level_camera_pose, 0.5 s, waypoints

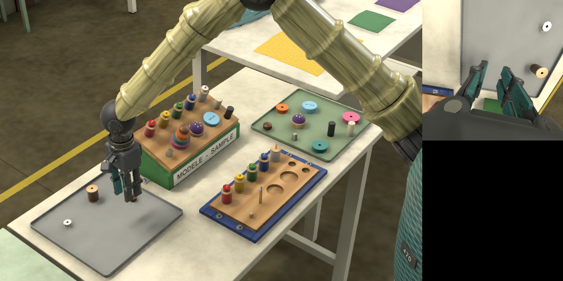R -222 1091 1250, 1 100 0, -72 1 70, 30. Base. Camera 1204, 0 60 80, 100 0 0
R444773563501600500428501570030 B500500500

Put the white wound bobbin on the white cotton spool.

R403782556501600500430500572030
